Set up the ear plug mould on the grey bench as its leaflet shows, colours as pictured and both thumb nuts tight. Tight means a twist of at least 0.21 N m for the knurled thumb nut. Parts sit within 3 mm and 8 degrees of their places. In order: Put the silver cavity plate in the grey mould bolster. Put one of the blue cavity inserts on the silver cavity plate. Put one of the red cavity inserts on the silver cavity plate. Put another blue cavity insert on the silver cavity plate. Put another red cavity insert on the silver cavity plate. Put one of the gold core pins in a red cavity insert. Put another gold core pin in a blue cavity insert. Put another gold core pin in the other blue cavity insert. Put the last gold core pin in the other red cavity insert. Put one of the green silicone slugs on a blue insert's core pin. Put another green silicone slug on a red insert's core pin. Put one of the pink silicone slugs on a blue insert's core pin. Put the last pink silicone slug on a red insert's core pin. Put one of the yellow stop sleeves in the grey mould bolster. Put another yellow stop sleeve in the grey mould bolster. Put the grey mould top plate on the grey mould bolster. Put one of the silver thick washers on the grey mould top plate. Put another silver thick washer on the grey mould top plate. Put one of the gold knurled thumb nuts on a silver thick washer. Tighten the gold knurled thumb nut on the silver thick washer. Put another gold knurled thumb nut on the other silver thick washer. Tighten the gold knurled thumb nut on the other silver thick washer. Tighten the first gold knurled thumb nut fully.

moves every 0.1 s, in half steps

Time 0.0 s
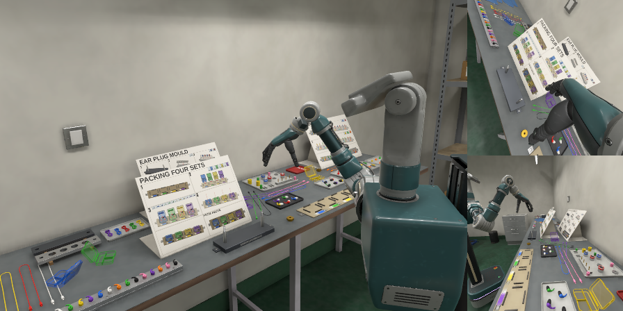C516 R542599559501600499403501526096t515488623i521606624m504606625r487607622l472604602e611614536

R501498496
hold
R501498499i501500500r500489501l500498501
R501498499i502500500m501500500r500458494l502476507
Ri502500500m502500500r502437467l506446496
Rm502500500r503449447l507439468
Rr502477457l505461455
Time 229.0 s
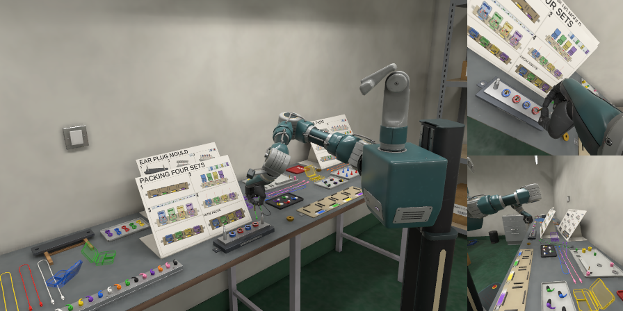C516 R514634542500600502439499579000t518537606i519551608m507545563r490543556l478542551e556570599

R453542527502500504500
R475554534
R490552516
R501532502
R504512498
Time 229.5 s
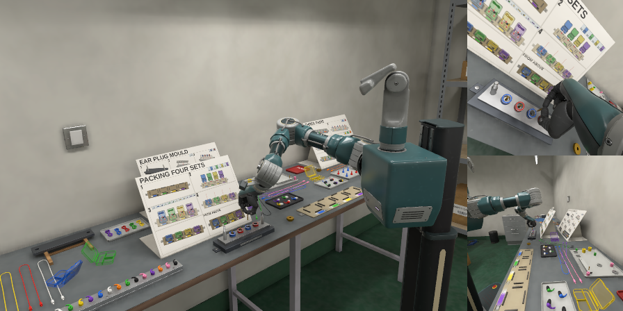C516 R509645547499600502439498579000t518537606i519551608m507545563r490543556l478542551e555576600

hold
hold
hold
hold
hold
R502500499
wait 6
R503516496
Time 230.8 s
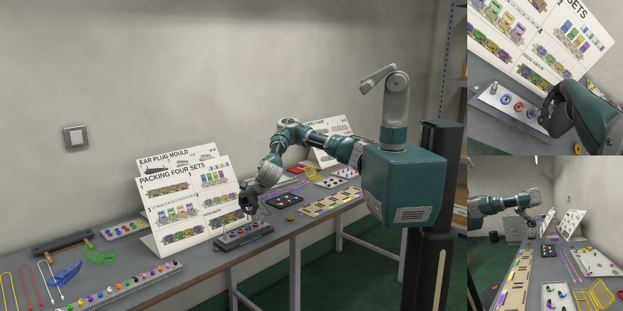C516 R509645547499600502439497579000t518537606i519551608m507545563r490543556l478542551e556576600

R502532495
R502538495e491510491
R501530497e494510497
R502522499e497508499
R503514501
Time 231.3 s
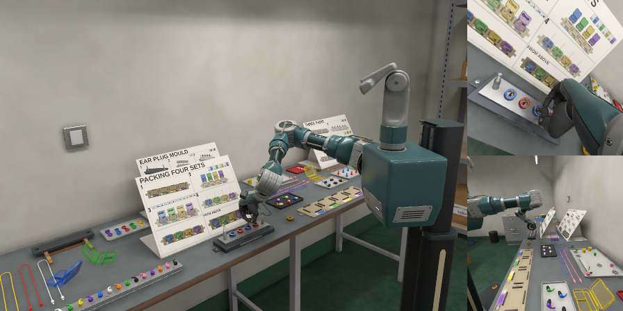C516 R509654547499600502439498579000t518537606i519551608m507545563r490543556l478542551e554579599

R500508500
R503504501
R503504501
R503504501
hold
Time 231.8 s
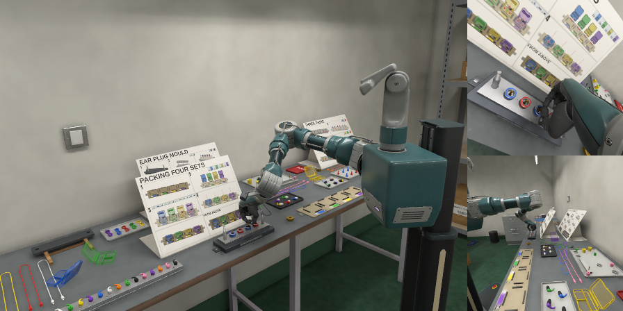C516 R509655547499600502439497579000t518537606i519551608m507545563r490543556l478542551e554580599

hold
R502498499
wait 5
R503502496
R504504495
R503506494
R502506495
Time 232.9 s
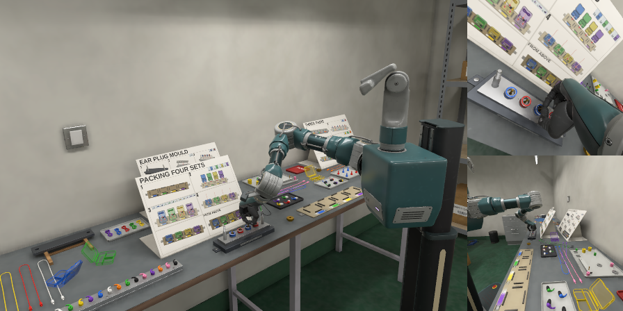C516 R509656547499600502439497579000t518537606i519551608m507545563r490543556l478542551e554580599

R501506497
R502506499
hold
hold
hold
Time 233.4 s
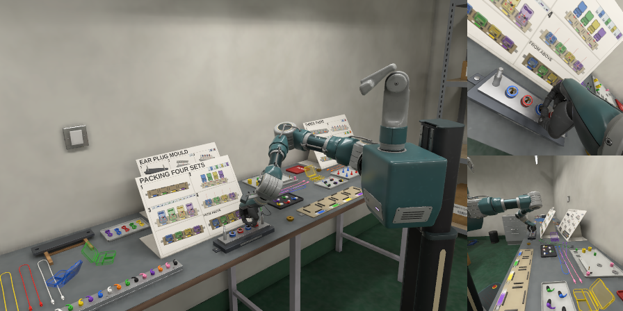C516 R509657547499600502439497579000t518537606i519551608m507545563r490543556l478542551e553581598

Rt501503499i501497498
Rt500500499i500499500
Rt500499500i500501500
Rt500498500i500502500
Rt500497500i500503500
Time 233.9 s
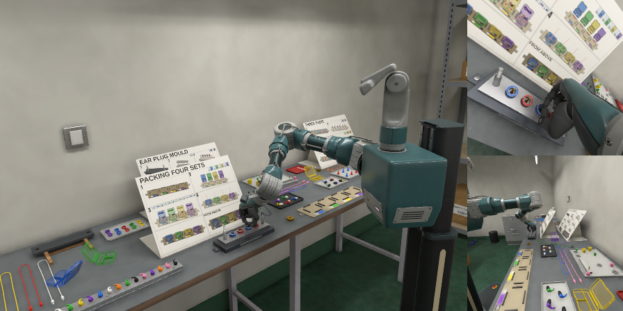C516 R509657547499600502439497579000t518536606i519553608m507545563r490543556l478542551e553581598

Rt500494502i499509500m500499503r500498502l500499502
Rt500494501i499510500m500499507r500499504l501497503
Rt500497500i499507500m500499509r500498507l501498505
Rl500499503
Rm499500505r500500504l500500502
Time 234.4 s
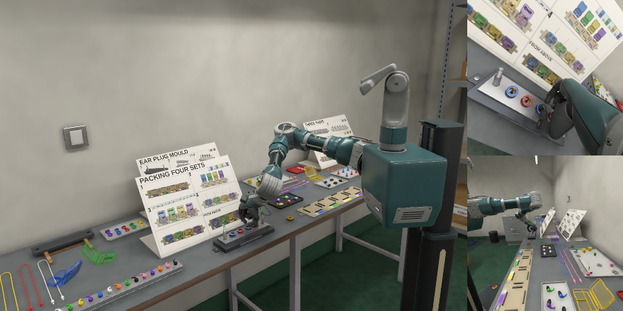C516 R509657547499600502439497579006t518531606i518562608m507543572r490541563l478539556e553581598

Rr500500502l500500502
Rr500500502
R503492496
R503480496r500500502l500500502
R504468498r500499501
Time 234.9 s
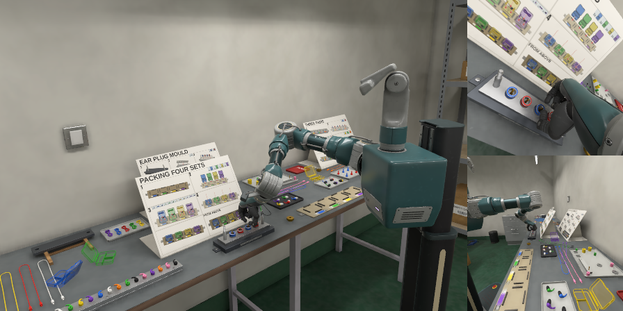C516 R509655547499600502439497579006t518531606i518562608m506543574r490541566l478539558e553580598

R502462499
R502468499l501500501
R501482497
R504494498
hold
hold
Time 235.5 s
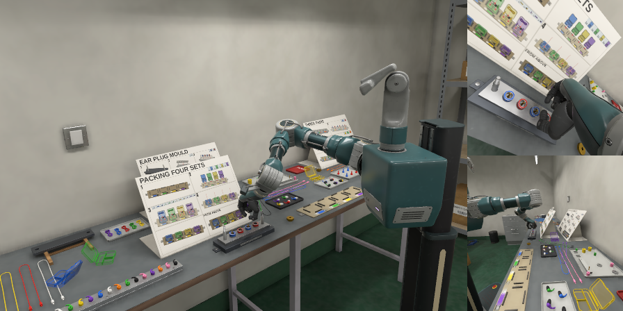C516 R509649547499600502439497579006t518531606i518562608m506543574r490540566l479539560e555578599

hold
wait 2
R504474495
R511450490e506472499
R536448470500496500500
R563468460500494500500
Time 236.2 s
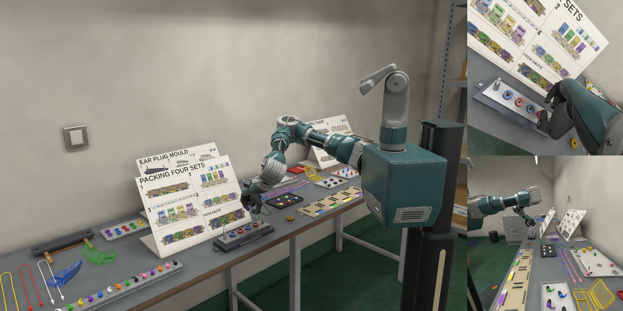C516 R514642543499600502438498578006t518531606i518563608m506543574r490540566l479539560e555574599

R572488503500492500500
R562496562500492500500
R553500606499492498500
R547500613499492498500e640530596
R542500611500494500500e652538583
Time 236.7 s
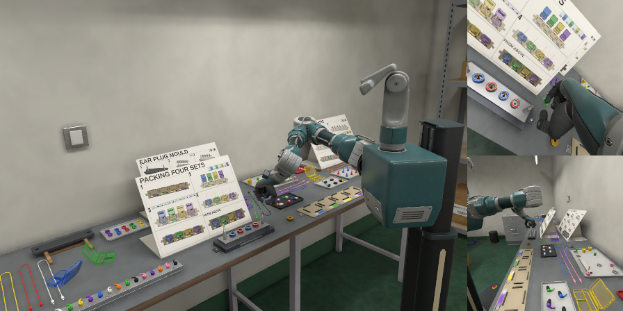C516 R527641562499600501433498574006t518531606i518563608m506543574r490540566l479539560e575578615

R540500608500494500500
R539500610502494499500
R540500612502494499500
R540500612500494500500
R540500612500494500500
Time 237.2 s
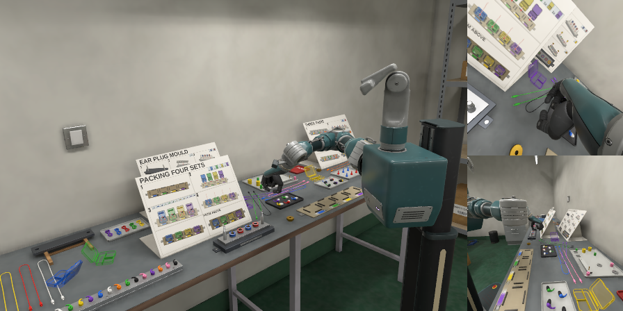C516 R537641591499600501429499570006t518531606i518563608m506543574r490540566l479539560e616593626

R542500611500494500500e642566478
R540498612500494500500e621560468
R539498610500492500500e603550464
R540500612502492499500e585538465
R540500612502494499500e569528468
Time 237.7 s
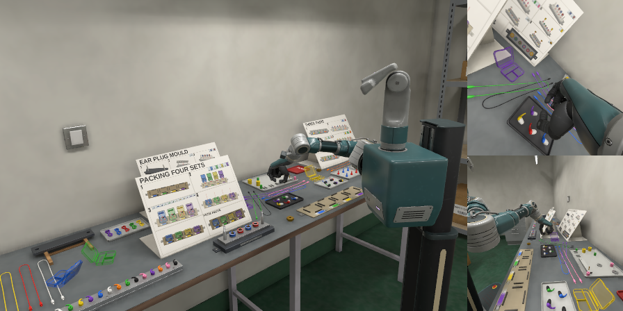C516 R547640620500600501425499566006t518531606i518563608m506543574r490540566l479539560e645607619

R539500610500494500500e553520472
R538500611500494500500e543512478
R539500613501494502500e531510482
R540500612500494500500e519508488
R539498610502492499500e504506495
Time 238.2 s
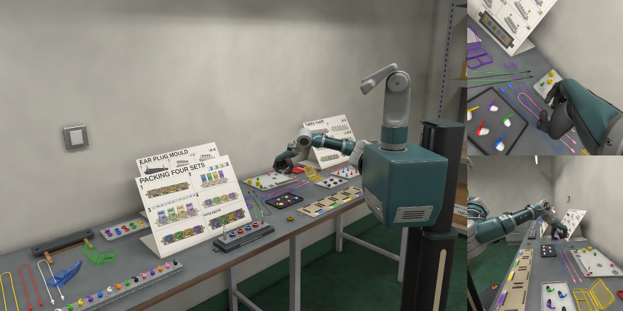C516 R557641649500600500421500562006t518531606i518563608m506543574r490540566l479539560e654610614

R538498611502492499500e498500501
R538498611500494500500e490494507
R538498611500494500500e480492513
R538500611502494499500e472496515
R537504609503494501500
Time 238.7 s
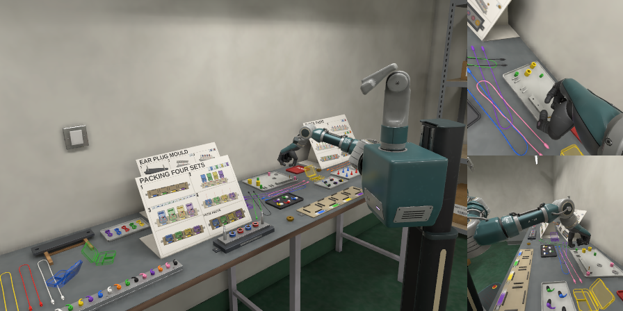C516 R566640679500600500418500557006t518531606i518563608m506543574r490540566l479539560e651609616

R536514603503494501500
R527544583502494499500
R518572556
R509576527
R503560505
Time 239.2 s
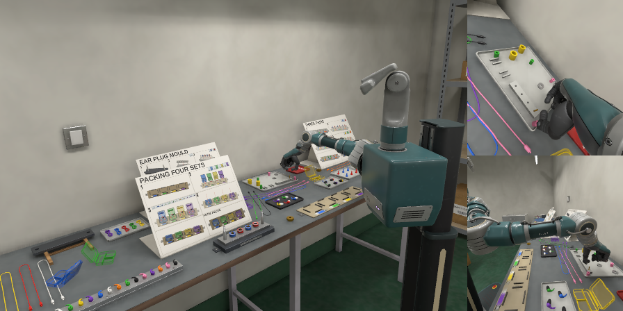C516 R571654695501600500416501554006t518531606i518563608m506543574r490540566l479539560e644609619

R500532496
R500512496
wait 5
R498498496
hold
hold
hold
hold
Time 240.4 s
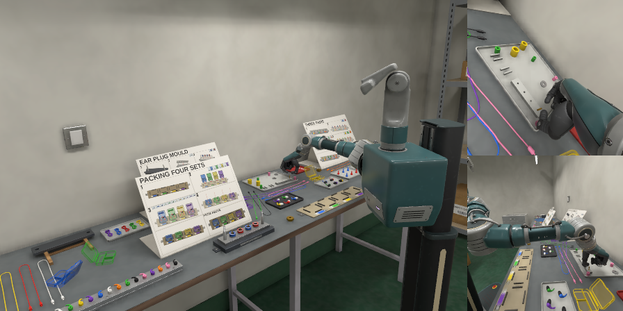C516 R571657695501600500416500554006t518531606i518563608m506543574r490540566l479539560e644610619

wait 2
R499508498e490514498
R499518498499500503500e489514501
R501522497e493512499
R501516497
R501508497
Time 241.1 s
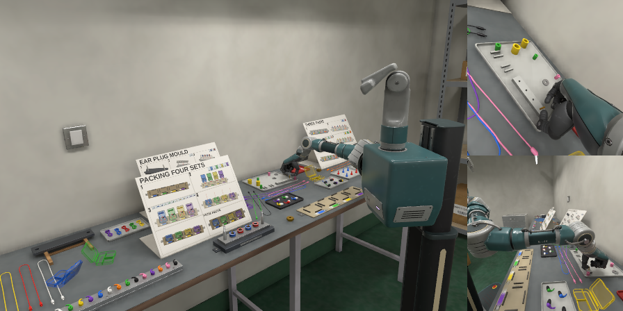C516 R571661695499600500416500554006t518531606i518563608m506543574r490540566l479539560e644612618

hold
hold
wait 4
Rt500505500i500495500
hold
Ri501495500
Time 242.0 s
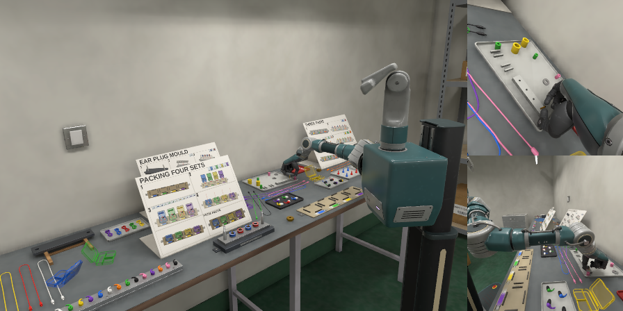C516 R571661695499600500416500554001t518535606i518559608m506543574r490540566l479539560e644612618

Rt500502500i501495500
Ri501495500
Rt500501500i500495499
Rt500502500i500496499
Rt500503500
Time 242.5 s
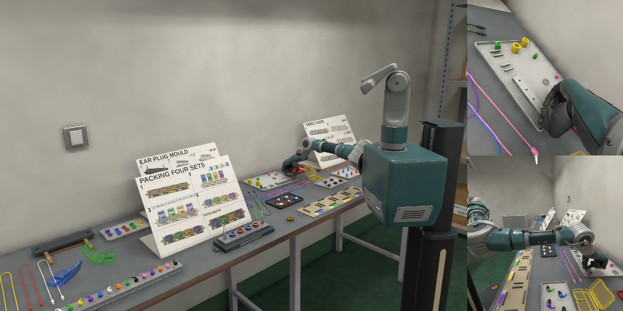C516 R571661695499600500416500554000t518537607i519553608m506543574r490540566l479539560e644612618

Rt500500499i500499499
Rt501502498i501497498m500501499r500500499l500500499
R499500498t501504497i501494497m501500497r500500497l500500497
Rl501500497
Rt500505498i501494497m500500497r500500497
